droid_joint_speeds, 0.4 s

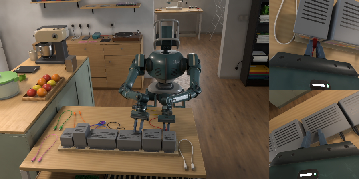R joints 66 17 -50 64 26 -78 47, 707 -190 106, 63 -15 -76, -25 -97 -1, 25. L joints 69 -3 -61 51 33 -75 46, 669 -8 57, 53 -2 -85, -3 -100 1, 13. Torso joints 303. Base. Camera 1986 -63 1020, -89 -9 -44, -9 100 -4

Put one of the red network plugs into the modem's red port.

[0.00, 0.00, 0.00, 0.01, 0.00, -0.01, 0.00, 0.78, -0.05, 0.06, -0.01, 0.17, -0.02, -0.07, 0.06, 0.75, 0.000, 0.000, 0.000, 0.000]
